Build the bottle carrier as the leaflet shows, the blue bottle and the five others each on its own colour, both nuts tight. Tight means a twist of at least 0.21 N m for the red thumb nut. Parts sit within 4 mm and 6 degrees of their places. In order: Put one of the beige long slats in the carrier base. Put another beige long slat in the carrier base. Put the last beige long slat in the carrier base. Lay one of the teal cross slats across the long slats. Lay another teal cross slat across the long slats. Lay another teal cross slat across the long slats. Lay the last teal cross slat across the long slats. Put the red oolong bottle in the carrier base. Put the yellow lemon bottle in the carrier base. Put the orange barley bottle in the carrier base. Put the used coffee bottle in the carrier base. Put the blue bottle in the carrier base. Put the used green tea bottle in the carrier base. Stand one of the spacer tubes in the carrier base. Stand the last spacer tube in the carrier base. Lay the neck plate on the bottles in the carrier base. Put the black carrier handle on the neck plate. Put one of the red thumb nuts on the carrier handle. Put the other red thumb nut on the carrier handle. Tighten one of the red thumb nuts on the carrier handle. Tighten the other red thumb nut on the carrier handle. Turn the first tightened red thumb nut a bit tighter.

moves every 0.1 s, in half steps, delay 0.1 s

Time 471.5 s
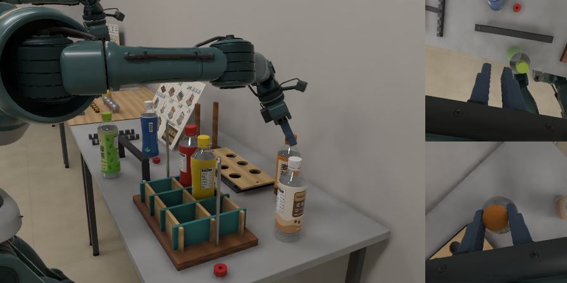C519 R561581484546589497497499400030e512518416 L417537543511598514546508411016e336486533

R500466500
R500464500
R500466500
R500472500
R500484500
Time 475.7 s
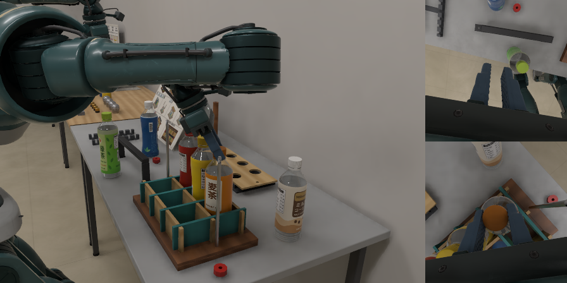C519 R510576442547588498497499400032e517512377 L417537543511598514546508411016e336486533

hold
hold
R500486500
R500466500e497480496
R502450502
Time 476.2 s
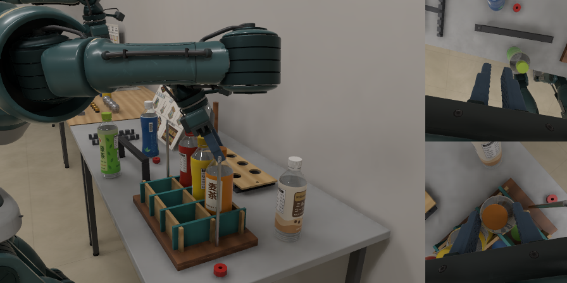C519 R510573442546589498497499400045e516511376 L417537543511598514546508411016e336486533

R510446500
R532456499501500504510
R562472498500502510500
R593488497500502514500
R615496497501500516500
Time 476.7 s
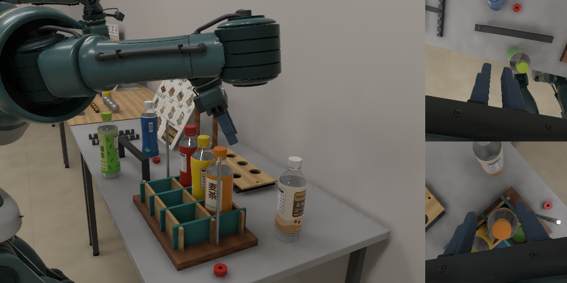C519 R522564442541591497496499400055e515509370 L417537543511598514546508411016e336486533

R625502495501500518500
R625502495501500518500
R609510496503500516500e501496508
R584520496502500512500e505502517
R555528499501500506500e505506515
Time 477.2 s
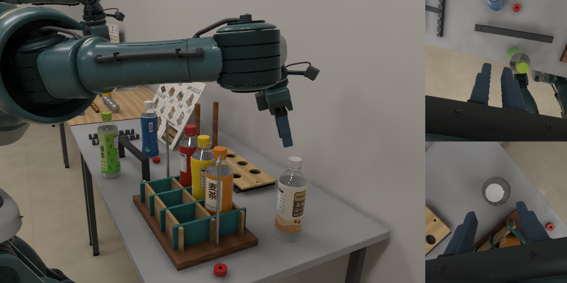C519 R551566440526597498496499400055e515510370 L417537543511598514546508411016e336486533

R524536500
R504532501
R498518500
hold
hold
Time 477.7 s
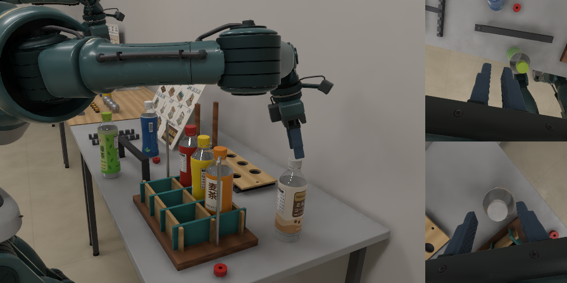C519 R554572440525597498496499400055e515512371 L417537543511598514546508411016e336486533

R500512500500498502500
R500524500
R500532498
R500532500
R500530500
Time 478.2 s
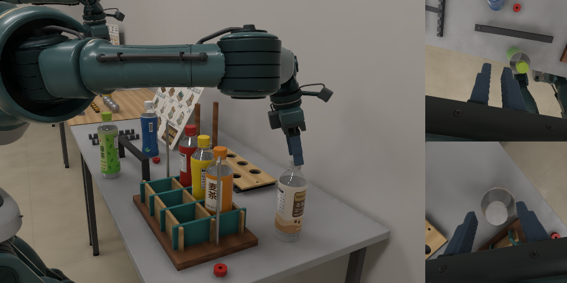C519 R554578440525597499497499400055e516513371 L417537543511598514546508411016e336486533

R500526500
R500514500
hold
R500500500
R500500500500500500460
R500500500500500500460
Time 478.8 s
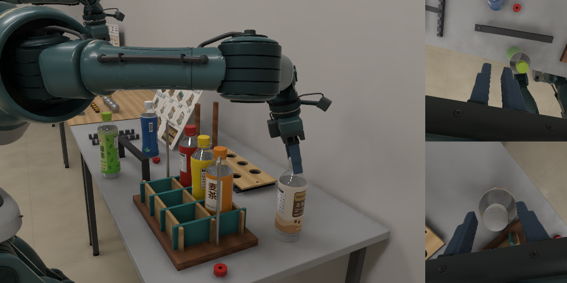C519 R554581440525597499497499400054e516514371 L417537543511598514546508411016e336486533

R500500500500500500460
R500500500500500500460
R500500500500500500464
hold
R500494500
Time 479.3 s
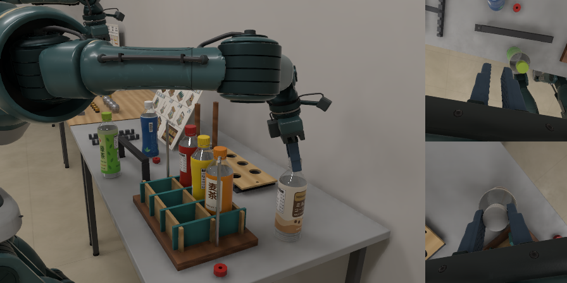C519 R554581440525597499497499400031e516514371 L417537543511598514546508411016e336486533

R500482500
R500470500
R500464500
R500464500
R500468500
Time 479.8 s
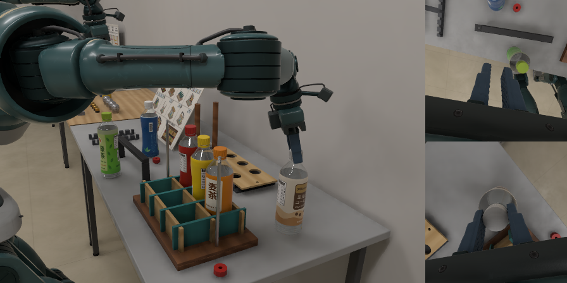C519 R554574440525597499497499400031e515513371 L417537543511598514546508411016e336486533

R500478500
R500488500
hold
hold
hold
R496478501500498500500
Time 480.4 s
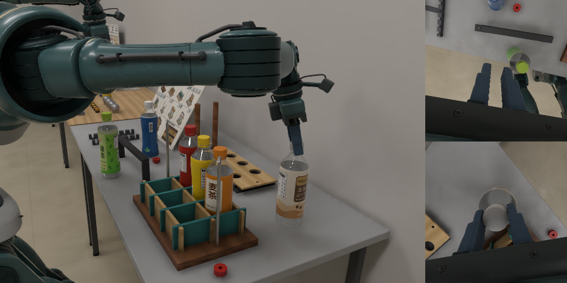C519 R554571440525597499497499400031e515512370 L417537543511598514546508411016e336486533

R490452504500494500500
R475420510500486500500
R460402515500478500500e495468497
R445388521500470500500e494460499
R431386526500462500500e495462505
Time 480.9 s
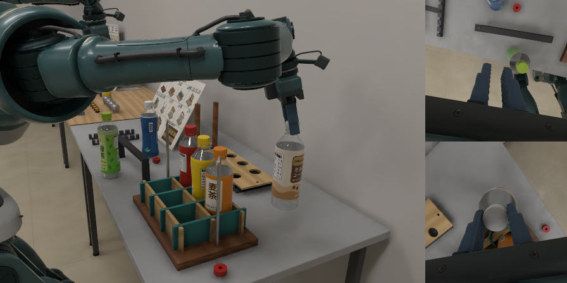C519 R548553443525597502509500400031e514505369 L417537543511598514546508411016e336486533

R424388529498458500500e496464511
R420392530498456500500e495460517
R412396533500452500500e493456521
R406402534500448500500
R399414537500444502500
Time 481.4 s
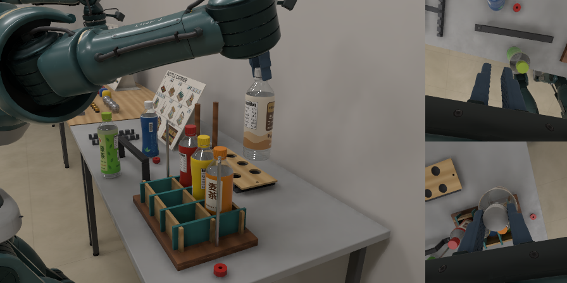C519 R527525450523597511547499412031e513495374 L417537543511598514546508411016e336486533

R389426541500440502500
R382448544500434500500
R375472543500430500500
R373504543500430502500e495482543
R377536543500434502500
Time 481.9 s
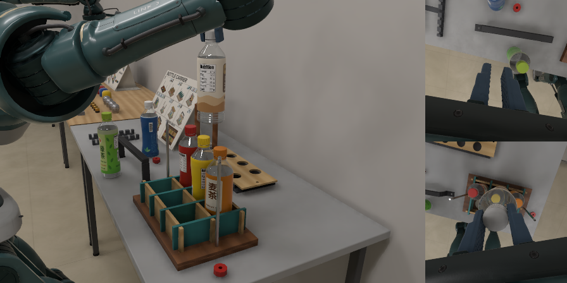C519 R497511461513597522588499453031e511487385 L417537543511598514546508411016e336486533

R396574536500444502500
R419604528500454502500
R444624519500468502500
R464632512500480502500e515548516
R479628508500488502500
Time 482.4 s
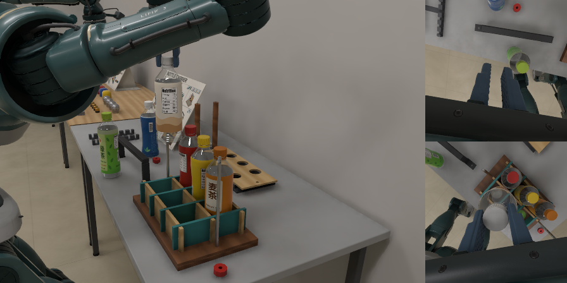C519 R475534468502597525600499493031e514495393 L417537543511598514546508411016e336486533

R488614504
R496588501
R498560500
R500530500
hold
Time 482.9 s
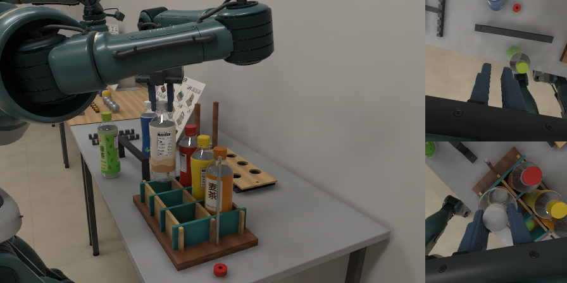C519 R472557469501597525600500496031e516505394 L417537543511598514546508411016e336486533

hold
hold
R500514498500498500500
R500528498
R502536498
R502538500
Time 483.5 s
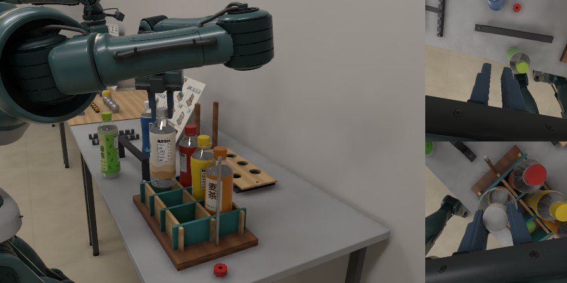C519 R472561468500597525600500497031e516507394 L417537543511598514546508411016e336486533

R500546500
R500552500e501518506
R500546500
R500532500502500500500
R500524500
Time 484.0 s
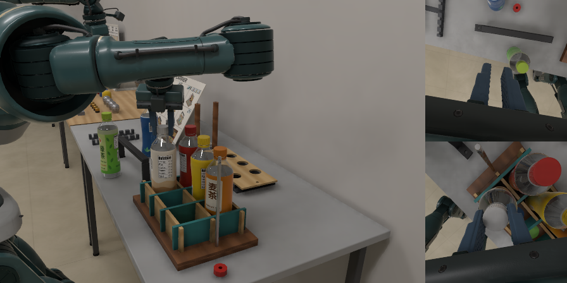C519 R472573468500597525600500497031e517512395 L417537543511598514546508411016e336485533

R500520500
R500512500
hold
hold
R500502500500500500515 L512498512500500498540
